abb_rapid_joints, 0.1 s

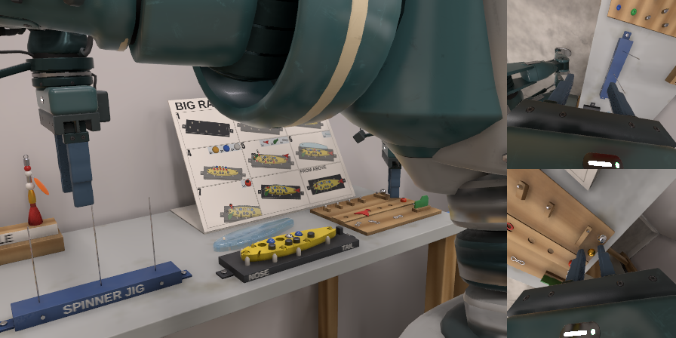R joints 56 58 -66 74 -106 80 -37, 495 -435 25, 0 0 -100, 77 -64 0, 23. L joints 120 81 -116 132 -84 89 -40, 323 316 201, 0 0 -100, 100 0 0, 63. Torso joints 428. Base. Camera -233 405 341, 83 -50 -23, -52 -85 -3
T_ROB_R: MoveAbsJ [55.8,57.9,-65.5,73.5,-105.6,80.2,-36.9], vmax, fine, tool0;
T_ROB_R: g_MoveTo 23.5;
T_ROB_L: MoveAbsJ [119.6,80.6,-115.9,131.5,-84.4,89.5,-40.0], vmax, fine, tool0;
T_ROB_L: g_MoveTo 63.1;
Set_torso [428.4];
Set_base [0.0,0.0,0.0];

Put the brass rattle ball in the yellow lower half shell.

T_ROB_R: MoveAbsJ [55.6,58.0,-65.3,73.5,-105.1,80.0,-37.2], vmax, fine, tool0;
T_ROB_R: g_MoveTo 10.4;
Set_base [-0.1,0.0,0.0];
